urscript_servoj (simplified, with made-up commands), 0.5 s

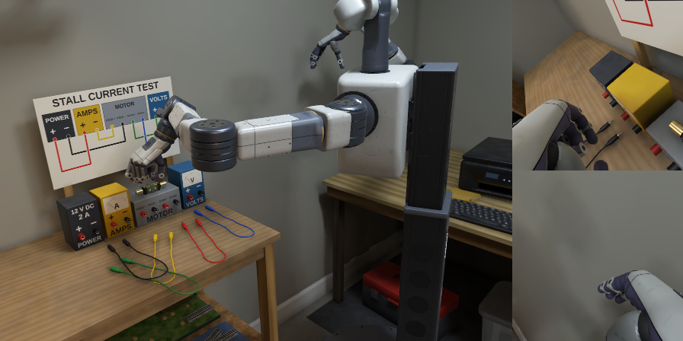R joints -48 83 104 119 99 -107 23, 327 -446 371, 0 0 -100, 100 0 0, 96, tips 15 -12 123, 21 106 124, 4 106 125, -13 107 122, -28 104 102. L joints 94 57 -91 102 55 -95 102, 595 354 158, 8 -4 -100, -55 -83 -1, 11, tips 18 -28 106, 18 -65 107, 6 -43 74, -10 -40 66, -21 -39 60. Torso joints 689. Base. Camera -215 1257 614, 43 -83 -35, -90 -44 -6
right: servoj([-0.8369, 1.4433, 1.8112, 2.0856, 1.7272, -1.8602, 0.4095])
right: rq_move(0)
right: set_thumb([0.015, -0.012, 0.123])
right: set_index([0.021, 0.106, 0.124])
right: set_middle([0.004, 0.106, 0.125])
right: set_ring([-0.013, 0.107, 0.122])
right: set_little([-0.028, 0.104, 0.102])
left: servoj([1.6337, 0.9904, -1.5914, 1.7889, 0.9549, -1.6509, 1.7795])
left: rq_move(226)
left: set_thumb([0.018, -0.028, 0.106])
left: set_index([0.018, -0.065, 0.107])
left: set_middle([0.006, -0.043, 0.074])
left: set_ring([-0.010, -0.040, 0.066])
left: set_little([-0.021, -0.039, 0.060])
set_torso([0.689])
set_base([0.000, 0.000, 0.0000])

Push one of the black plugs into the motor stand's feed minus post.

right: servoj([-0.8402, 1.4333, 1.8057, 2.0954, 1.7246, -1.8515, 0.4075])
left: servoj([1.4506, 1.0097, -1.6392, 1.5783, 0.8433, -1.4452, 1.8544])
left: set_index([0.018, -0.065, 0.108])
left: set_middle([0.006, -0.044, 0.074])
left: set_little([-0.021, -0.039, 0.059])
set_torso([0.693])
